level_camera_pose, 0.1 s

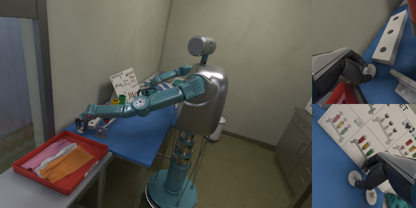R -13 675 1574, -2 100 1, -99 -2 17, 42, tips 16 18 125, 21 75 126, 4 75 126. L -354 696 976, -8 99 7, 79 10 -61, 25, tips 15 -26 124, 21 -67 125, 4 -65 125. Base. Camera 724, 7 41 91, 98 -17 0
R497669643498600501401498517042t500500500i500500500m500500500 L411674494492599507579510439025t500500500i500500500m500500500 B500500500

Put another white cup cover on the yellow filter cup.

R497671644498600501401498517041 L411674494492599507579510439018t500498500i500504500m500505500
